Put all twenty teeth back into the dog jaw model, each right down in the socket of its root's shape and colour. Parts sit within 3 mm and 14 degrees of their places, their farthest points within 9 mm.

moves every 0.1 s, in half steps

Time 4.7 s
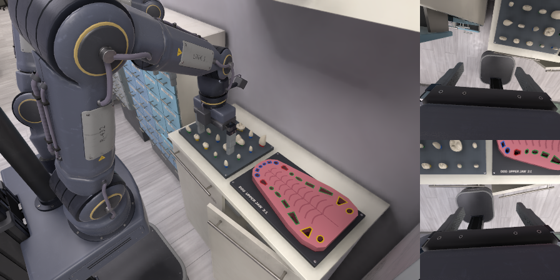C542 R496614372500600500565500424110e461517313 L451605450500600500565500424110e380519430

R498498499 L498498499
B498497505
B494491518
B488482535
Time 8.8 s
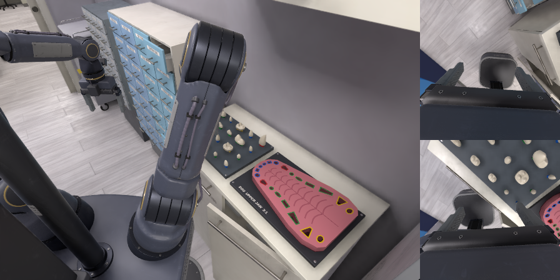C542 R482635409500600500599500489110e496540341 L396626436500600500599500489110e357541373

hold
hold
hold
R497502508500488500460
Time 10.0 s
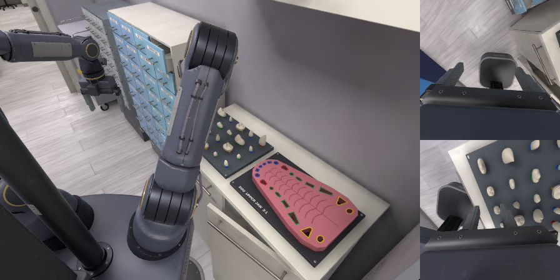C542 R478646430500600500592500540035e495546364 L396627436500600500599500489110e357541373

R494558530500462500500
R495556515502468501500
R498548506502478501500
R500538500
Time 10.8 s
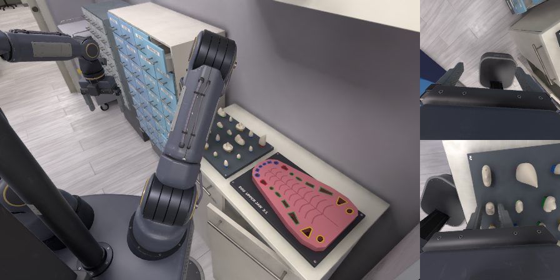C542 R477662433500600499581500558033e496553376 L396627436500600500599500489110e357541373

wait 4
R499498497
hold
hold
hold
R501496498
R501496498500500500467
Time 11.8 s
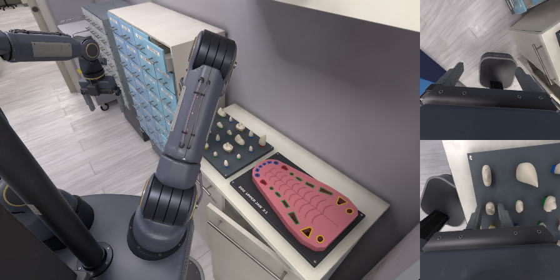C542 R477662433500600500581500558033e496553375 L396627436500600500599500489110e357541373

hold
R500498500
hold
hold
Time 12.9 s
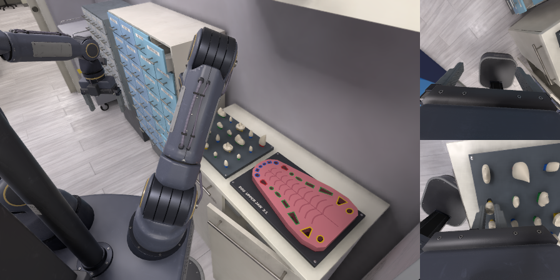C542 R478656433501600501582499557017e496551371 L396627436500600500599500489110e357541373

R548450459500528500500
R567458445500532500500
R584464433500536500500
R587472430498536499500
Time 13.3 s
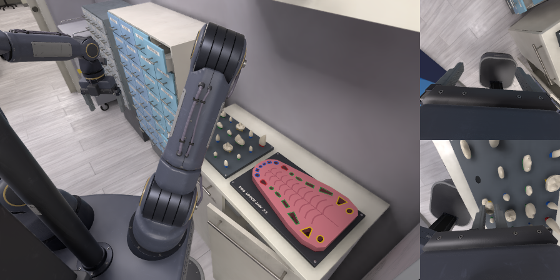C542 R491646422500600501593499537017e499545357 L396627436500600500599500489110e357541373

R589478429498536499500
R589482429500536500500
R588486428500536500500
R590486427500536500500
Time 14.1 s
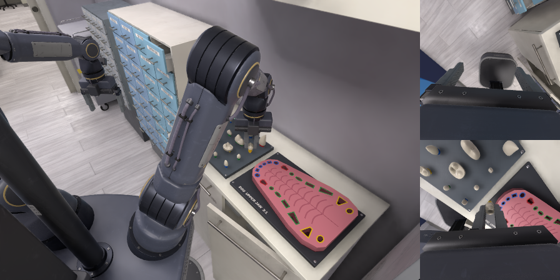C542 R528641393500600500599500486017e500540333 L396627436500600500599500489110e357541373

R590496427500536500500
R588496428501534498500
R588498428501534498500
R589500429498536499500
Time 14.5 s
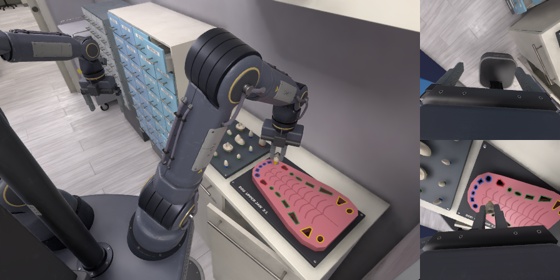C542 R547640378500600501592500461017e500540331 L396627436500600500599500489110e357541373

R589502429498536499500
R589502429500536500500
R588504426501536498500
R588506426501536498500
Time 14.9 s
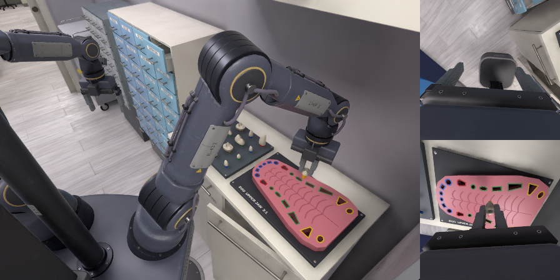C542 R566641363500600500579500438017e505542335 L396627436500600500599500489110e357541373

R587510430500534500500
R584512431500534500500
R578516438501536498500
R570518443501536498500
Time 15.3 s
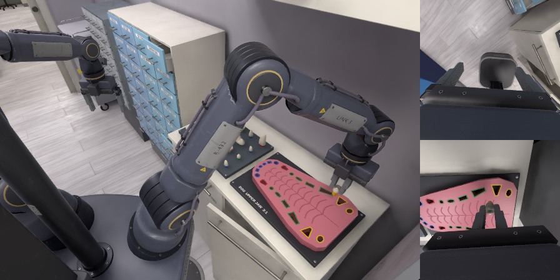C542 R584644349500600500560501420017e515548340 L396627436500600500599500489110e357541373

R553522457499532497500
R536526468498528499500
R518524483500516500500
R504520493
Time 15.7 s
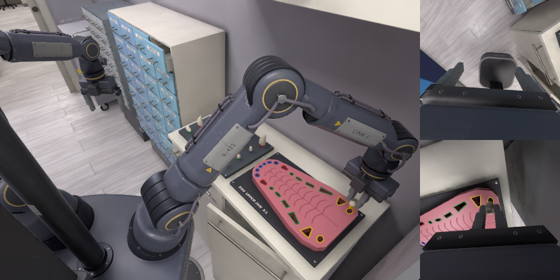C542 R592650342500600500544500410017e523555343 L396627436500600500599500489110e357541373

R499510497
hold
R498498499
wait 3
R496500499
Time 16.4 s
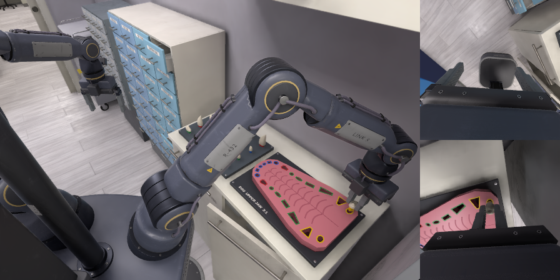C542 R592651342500600500544500410017e523555343 L396627436500600500599500489110e357541373

R496504499500502500500
R496508499
R496510499
R497510497
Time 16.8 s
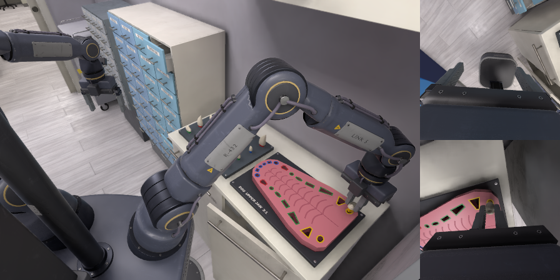C542 R592653342500600500543500410017e524556343 L396627436500600500599500489110e357541373

R499510497
R498510499
R498510499
R498510499
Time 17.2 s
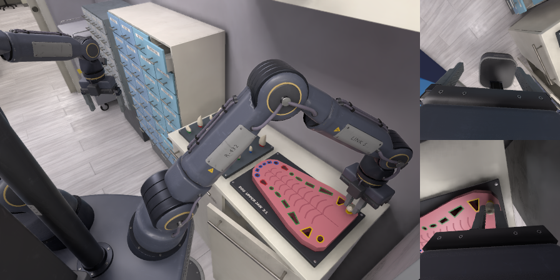C542 R592655342500600500543500410017e525557343 L396627436500600500599500489110e357541373

R498510499
R499510497
R499510497
R498510499
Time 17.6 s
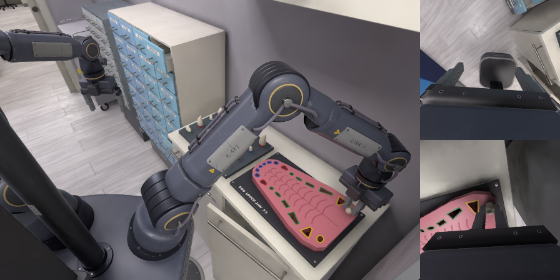C542 R592658342500600500543500410017e525558344 L396627436500600500599500489110e357541373

R498510499501500498500
R498510499
R498514499
hold
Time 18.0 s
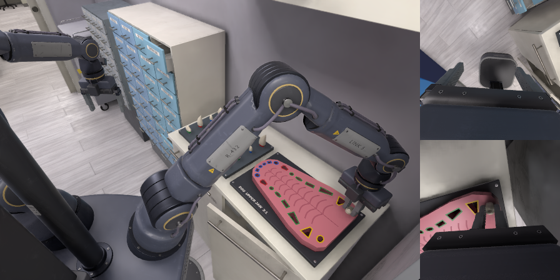C542 R592658342501600500543500410017e526558344 L396627436500600500599500489110e357541373

R498510499
R498506499500500500510
R498502499
R498500499
hold
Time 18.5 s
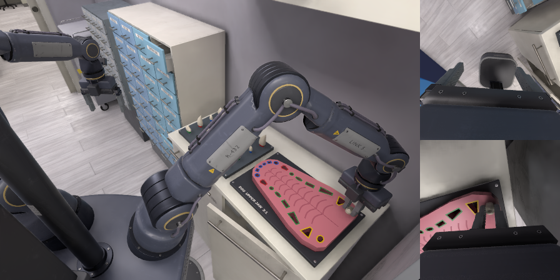C542 R592658342500600500543500410021e525558344 L396627436500600500599500489110e357541373

L498498499
hold
hold
R499496497
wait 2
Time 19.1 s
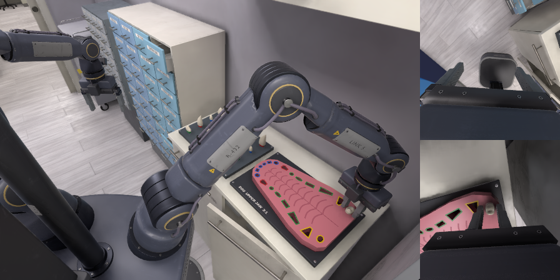C542 R592658342500600500543500410027e525558344 L396626436500600500599500489110e357541373

hold
R496482501500502500500
R492466504500504500500
R475460517500512500500
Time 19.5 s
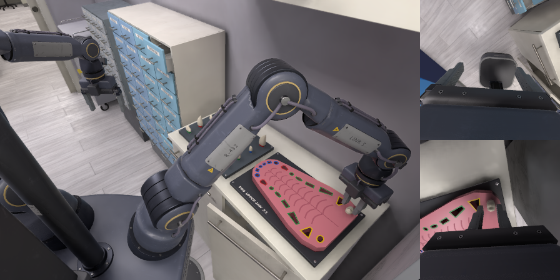C542 R591654343501600500541500409027e524556343 L396627436500600500599500489110e357541373

R454464531500522500506
R429470548500530500500
R415474558500532500500
R411482565500532500500
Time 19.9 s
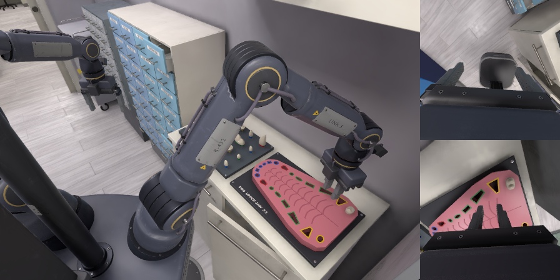C542 R577649354501600500522500402033e513548342 L396627436500600500599500489110e357541373

R408486566500532500500
R409490564499532502500
R408490566500532500500
R406492565502534501500
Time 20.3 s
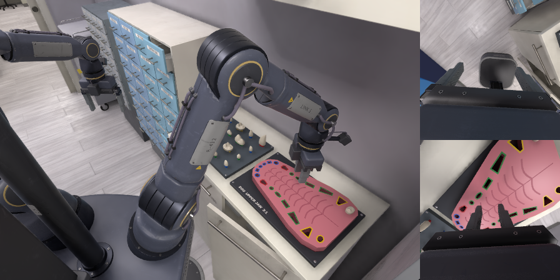C542 R558647368501600500499500400033e504542338 L396627436500600500599500489110e357541373

R409494564502534501500
R409496564499532502500
R408498566499532502500
R408498566502534501500
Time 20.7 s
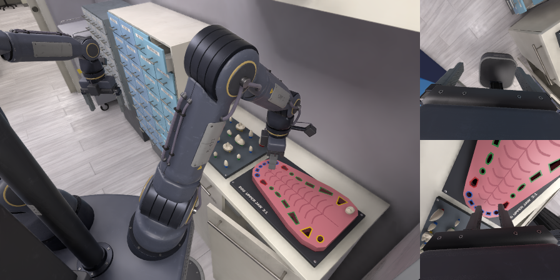C542 R539646382500600500476500403033e499539335 L396627436500600500599500489110e358541373

R408500566502534501500
R408502566500532500500
R408504566500532500500
R406504567502534501500
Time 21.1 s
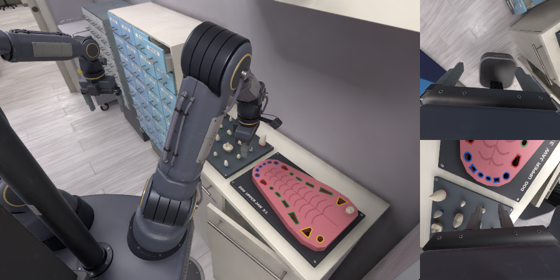C542 R520647396501600499454500411033e498539338 L396627436500600500599500489110e357541373

R409506564502534501500
R406510565502534501500
R411512565500532500500
R411514563500532500500
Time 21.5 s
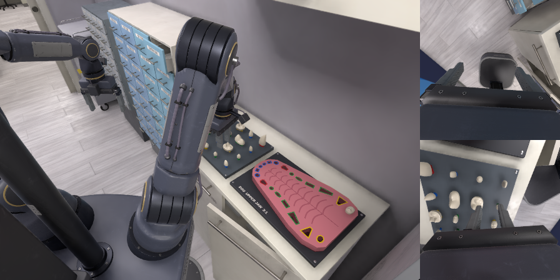C542 R501650410501600499435500424033e494540349 L396627436500600500599500489110e357541373

R417516559502532501500
R428522550502532501500e475514557
R442528542502528501500e476516553
R466536525502520501500
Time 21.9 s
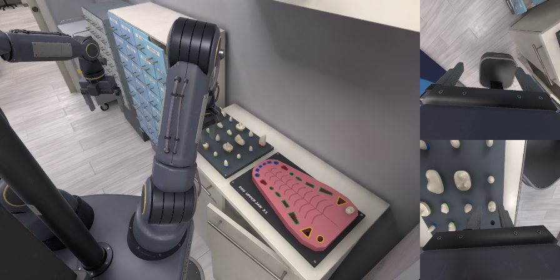C542 R488655420501600500420501439033e488542361 L396627436500600500599500489110e357541373

R484540511
R496534501
R501524498
R501512498500500500500
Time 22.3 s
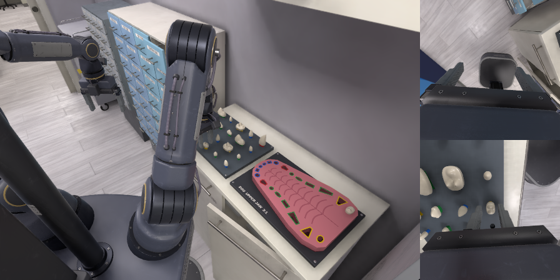C542 R487662421501600500419501441033e486545367 L396627436500600500599500489110e357541373

hold
hold
hold
R499496497
R499496497500500500467
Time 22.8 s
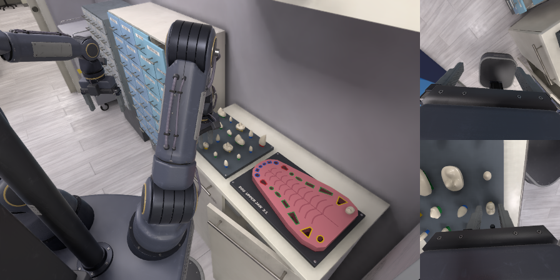C542 R486662421501600500419501441033e486545368 L396627436500600500599500489110e357541373

hold
R499498497
hold
hold
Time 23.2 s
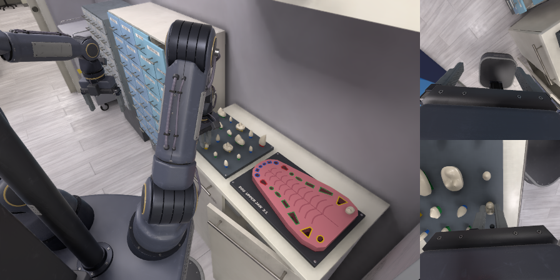C542 R486661421501600500419500441017e486545367 L396627436500600500599500489110e357541373

hold
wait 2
R501482498
R501466496
R506452489502492501500
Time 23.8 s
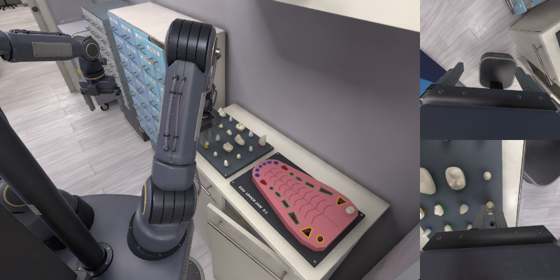C542 R487657420501600500419501441017e486544365 L396627436500600500599500489110e357541373

R516446478500482500500
R534448456500472500500
R549454436500464500500
R560464421500462500500
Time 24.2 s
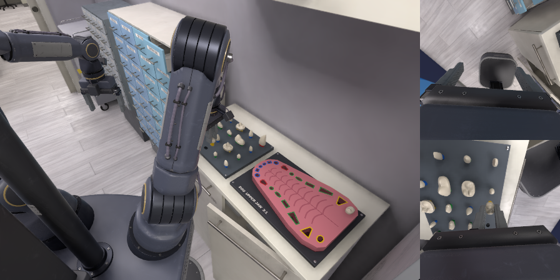C542 R494647410500600501434501425017e491540351 L396627436500600500599500489110e357541373

R564472416498462499500
R567478415498460499500
R564482416498460499500
R567486415498460499500
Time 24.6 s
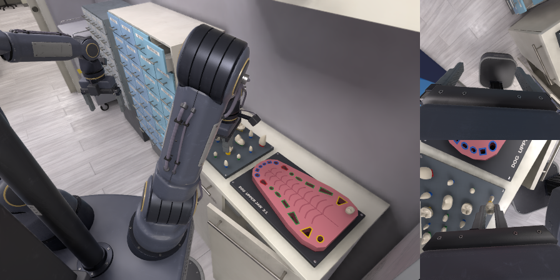C542 R508643393500600501458500409017e496538332 L396627436500600500599500489110e357541373

R565488414498462499500
R567490413500460500500
R565492414500462500500
R565496412498460499500
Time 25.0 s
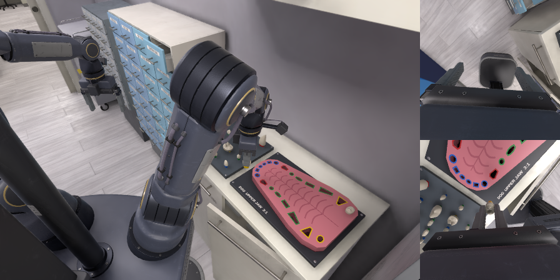C542 R522641375500600500484500401017e496539316 L396627436500600500599500489110e357541373

R567496413498460499500
R567498413500460500500
R567500415501460498500
R565502414499460497500
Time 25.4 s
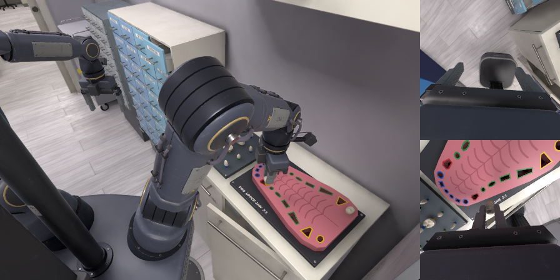C542 R536641357500600501513501401017e494540307 L396627436500600500599500489110e357541373

R567502413499460497500
R567504413498460499500
R567508415498460499500e510504495
R564510416498460499500
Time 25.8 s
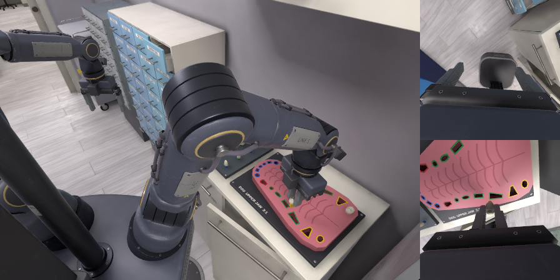C542 R550643339500600500540500408017e494541305 L396627436500600500599500489110e357541373

R563514420501460498500
R559516425501460498500e529516484
R549520436501462498500e534526463
R537524451498466499500e534532455
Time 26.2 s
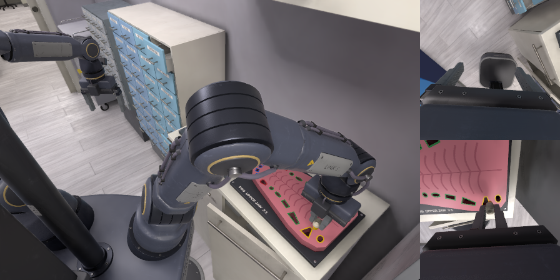C542 R561647325500600501564501423017e500544301 L396626436500600500599500489110e357541373

R524528466498472499500e530530462
R512526483498482499500
R503520492
R498510499
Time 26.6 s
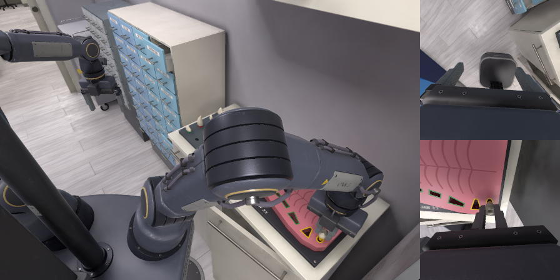C542 R564652322500600500572500430017e505549295 L396627436500600500599500489110e357541373

hold
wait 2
R498500499
R497504501
R497508501
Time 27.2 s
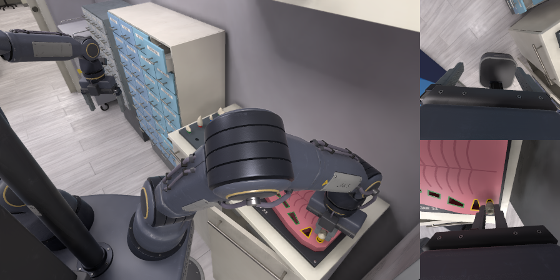C542 R564653322500600500571500430017e505550295 L396627436500600500599500489110e358541373

R498510499
R499510497
R499510497
R498512499
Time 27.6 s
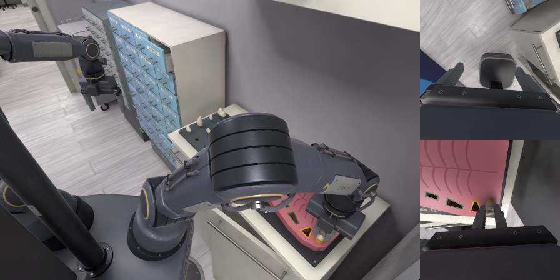C542 R564655322500600500571500430017e507551294 L396627436500600500599500489110e358541373

R498512499
R498512499
R498510499
R498510499
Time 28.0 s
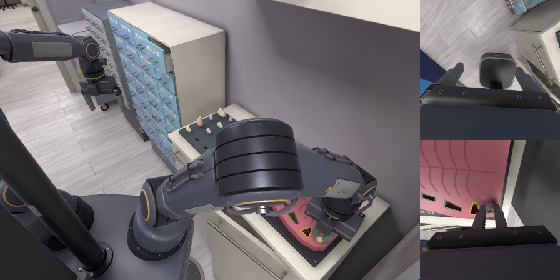C542 R564657322500600500571500430017e508552294 L396627436500600500599500489110e358541373

R498510499
R498510499
R498514499
hold
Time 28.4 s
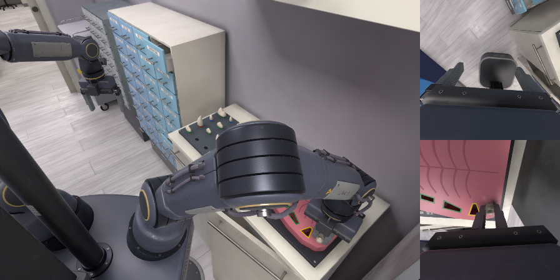C542 R564658322500600500571500430017e509552293 L396627436500600500599500489110e358541373

R498510499
R498506499500500500510
R498500499
R498498499
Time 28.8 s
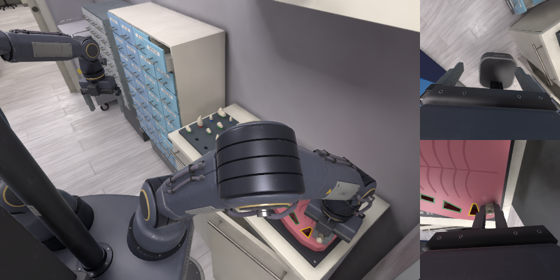C542 R564658322500600500571500430020e508552293 L396627436500600500599500489110e358541373

hold
hold
hold
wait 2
R498482499
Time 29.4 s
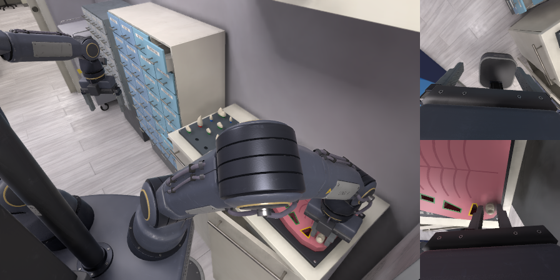C542 R564658322500600500571500430027e508552293 L396626436500600500599500489110e357541373

R492466504
R475458519500502500500
R454462537502504501527
R435470556502504501500
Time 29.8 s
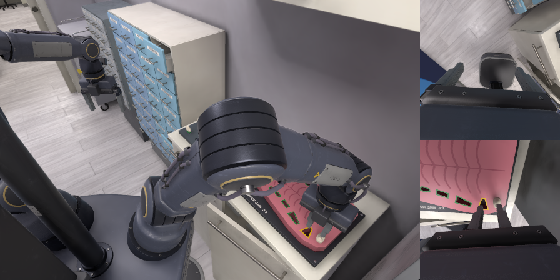C542 R559651326500600500571500429027e502546298 L396626436500600500599500489110e358541373

R422476569500504500500
R415482577500504500500
R416488579500506500500
R419490584
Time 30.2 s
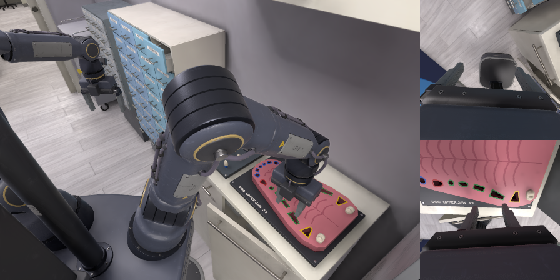C542 R543647342500600500568499427054e494541304 L396627436500600500599500489110e358541373

R421492590502504501500
R429494592502504501500
R433496598502506501500
R438498602
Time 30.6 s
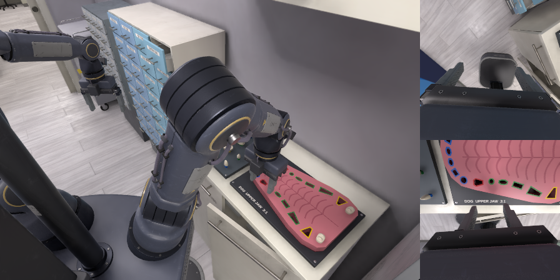C542 R528646361500600499565499424054e495540309 L396627436500600500599500489110e358541373

R443500601502504501500
R450502604502504501500
R455504609502504501500
R459506609502504501500
